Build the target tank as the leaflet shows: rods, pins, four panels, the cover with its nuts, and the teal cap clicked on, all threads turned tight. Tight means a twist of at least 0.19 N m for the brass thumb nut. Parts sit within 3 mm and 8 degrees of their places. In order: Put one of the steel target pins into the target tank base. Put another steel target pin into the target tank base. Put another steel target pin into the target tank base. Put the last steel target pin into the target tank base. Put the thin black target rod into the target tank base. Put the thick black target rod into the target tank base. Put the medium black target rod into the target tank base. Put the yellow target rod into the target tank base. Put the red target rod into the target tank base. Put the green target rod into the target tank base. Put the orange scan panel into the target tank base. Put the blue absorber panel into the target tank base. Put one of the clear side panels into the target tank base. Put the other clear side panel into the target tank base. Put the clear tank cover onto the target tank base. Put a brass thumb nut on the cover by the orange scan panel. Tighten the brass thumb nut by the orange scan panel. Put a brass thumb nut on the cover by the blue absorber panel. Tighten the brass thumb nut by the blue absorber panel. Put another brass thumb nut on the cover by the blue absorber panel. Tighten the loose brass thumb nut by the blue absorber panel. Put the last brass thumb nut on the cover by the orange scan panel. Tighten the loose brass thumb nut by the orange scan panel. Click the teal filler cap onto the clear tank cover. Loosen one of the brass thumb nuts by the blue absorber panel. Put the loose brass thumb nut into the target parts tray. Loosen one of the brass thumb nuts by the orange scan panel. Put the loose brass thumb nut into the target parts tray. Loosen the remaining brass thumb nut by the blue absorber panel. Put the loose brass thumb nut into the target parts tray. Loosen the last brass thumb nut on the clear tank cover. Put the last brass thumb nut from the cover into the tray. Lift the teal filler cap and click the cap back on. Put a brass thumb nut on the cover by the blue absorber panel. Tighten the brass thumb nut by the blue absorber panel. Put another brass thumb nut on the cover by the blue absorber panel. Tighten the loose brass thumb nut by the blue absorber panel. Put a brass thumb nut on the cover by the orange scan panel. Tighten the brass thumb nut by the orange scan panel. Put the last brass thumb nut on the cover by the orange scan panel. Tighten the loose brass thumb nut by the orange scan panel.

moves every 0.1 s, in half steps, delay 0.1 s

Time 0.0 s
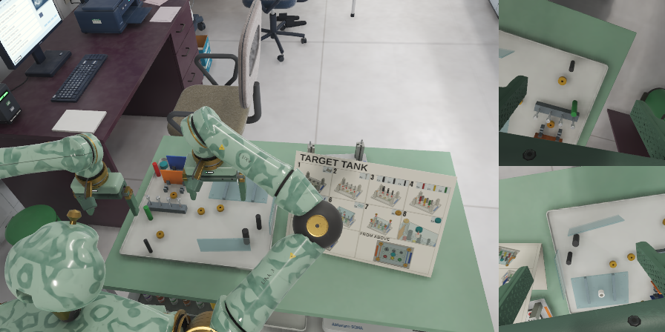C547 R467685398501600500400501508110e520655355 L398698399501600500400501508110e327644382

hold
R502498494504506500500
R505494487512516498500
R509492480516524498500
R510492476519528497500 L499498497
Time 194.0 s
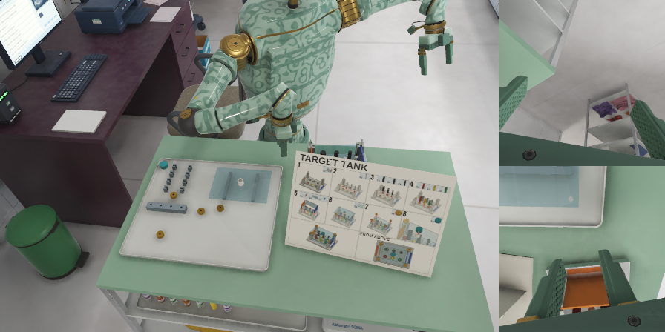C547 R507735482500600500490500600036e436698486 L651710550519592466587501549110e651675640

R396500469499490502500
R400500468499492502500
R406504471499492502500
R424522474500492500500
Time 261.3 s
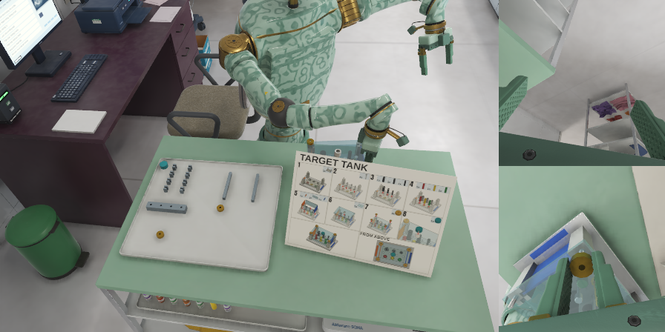C547 R576738466496600500457499410022e510696487 L651710550519592466587500549110e651675640

hold
hold
R500498500
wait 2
R499500502
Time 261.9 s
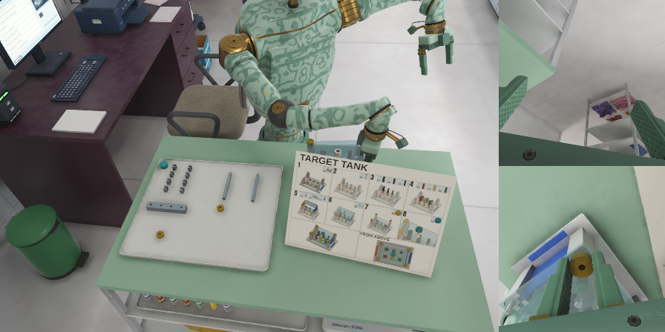C547 R576739466497600500457499410022e510697487 L651710550519592466587500549110e651675640

R499504502
hold
R500502500500508500500
R500502500500544500500
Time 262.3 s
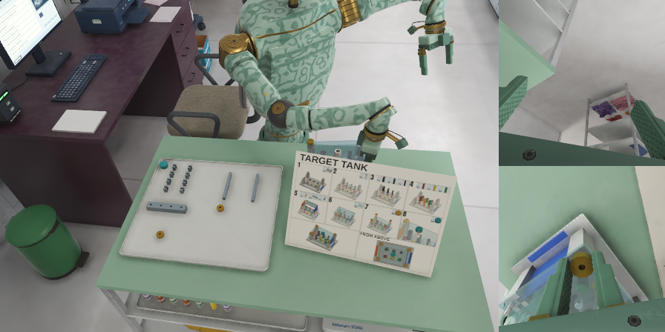C547 R576740466497600500456499410022e510698488 L651710550519592466587500549110e651675640

R499502502500582500500
R499502502500602500500
R499502502500606500500
R500502500500604500500
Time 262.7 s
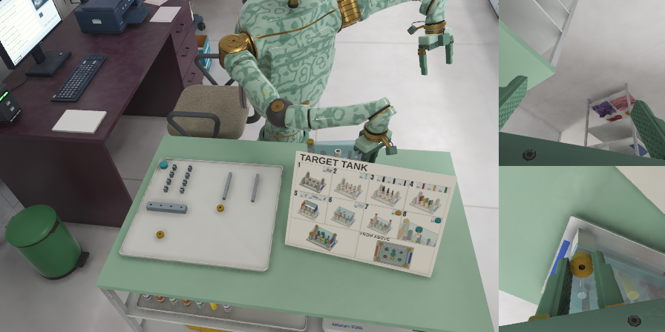C547 R576740466498600501413498451022e509696487 L651710550519592466587500549110e651675640

R500502500500604500500
R500502500500606500500
R500502500500606500500
R500502500501606498500
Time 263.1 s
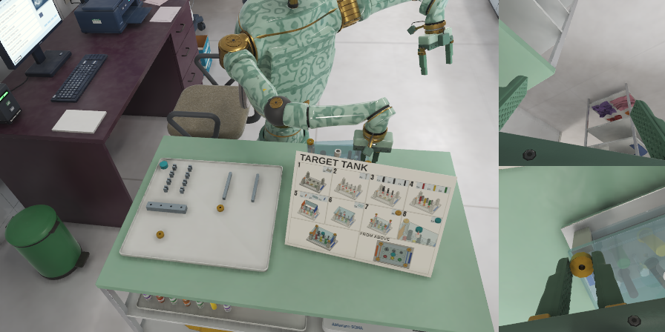C547 R576740466499600501404499527022e508693485 L651710550519592466587500549110e651675640

R500502500501604498500
R500502500500604500500
R500502500500604500500
R500502500500604500500
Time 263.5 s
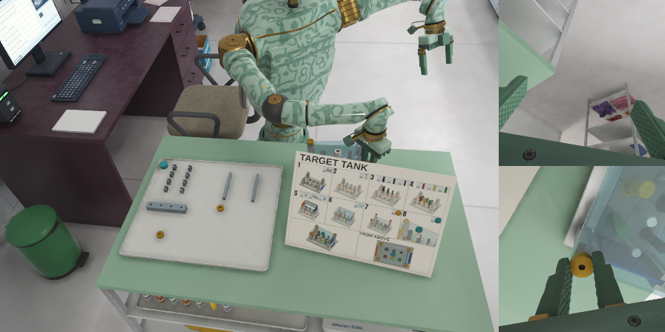C547 R576740466500600500451500587022e506689484 L651710550519592466587500549110e651675640

R500502500500606500500
R500502500500606500500
R500502500500606500500
R500502500500606500500
